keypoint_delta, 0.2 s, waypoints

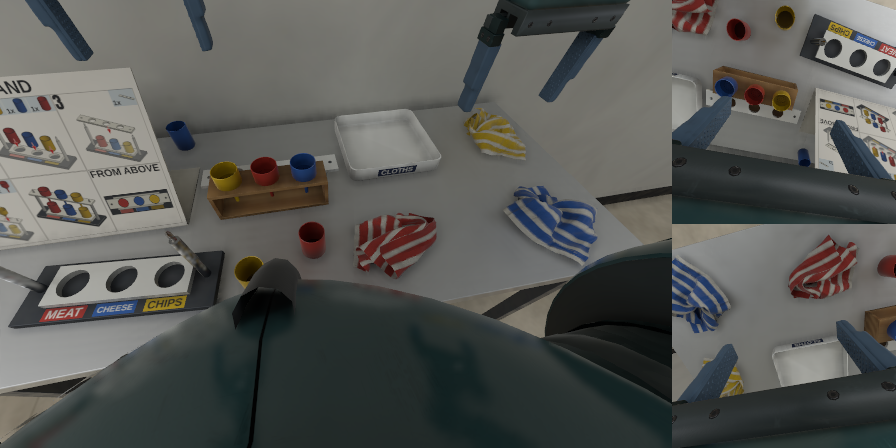R 225 167 326, 0 100 0, -98 0 -20, 110. L -198 99 302, 0 100 0, -98 0 -20, 110. Base. Head -11 54. Camera 462, 0 81 58, 100 0 0

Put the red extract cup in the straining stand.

R500500500 L500500500 B500479501
